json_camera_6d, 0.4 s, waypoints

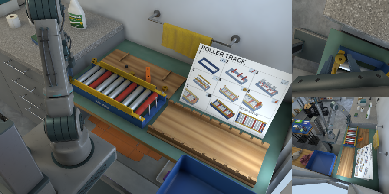R -391 -100 1277, -2 71 70, 14 -70 70, 40. Base. Camera 912, 1 -71 -70
{"arm": {"position": [-0.391, -0.100, 1.277], "rotation": [-0.990, -0.110, 0.084, 0.137, -0.696, 0.704], "gripper": 0.040}, "base": [0.000, 0.000, 0.000]}

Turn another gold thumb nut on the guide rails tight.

{"arm": {"position": [-0.391, -0.100, 1.277], "rotation": [-0.693, 0.496, -0.523, -0.720, -0.495, 0.486], "gripper": 0.040}, "base": [0.000, 0.000, 0.000]}
